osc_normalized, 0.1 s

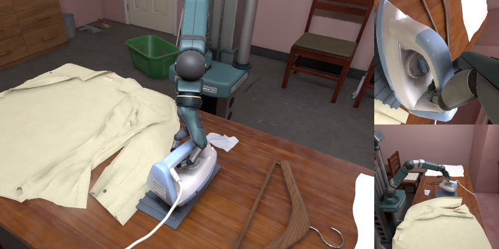R 676 286 147, 50 -37 -78, 19 93 -32, 0, tips 16 41 122, 20 53 123, 4 54 124. Camera 1136 580 662, -70 -40 -59, -51 86 3

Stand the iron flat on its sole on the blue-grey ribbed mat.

[-0.010, -0.022, -0.035, -0.014, -0.006, 0.017, 1.00, 0.000, 0.000, 0.000, 0.000, 0.000, 0.000, 0.000, 0.000, 0.000]
